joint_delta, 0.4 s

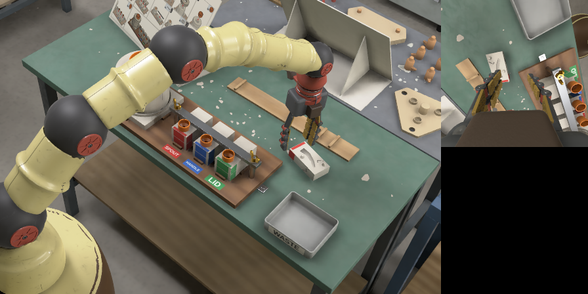R joints 7 43 16 61 0 60 98, 777 -85 108, 0 0 -100, -97 26 0, 64. Torso joints 255. Camera -153 -745 1316, 46 47 -75, 76 -65 6

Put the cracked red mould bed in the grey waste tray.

R507618461383499533411512
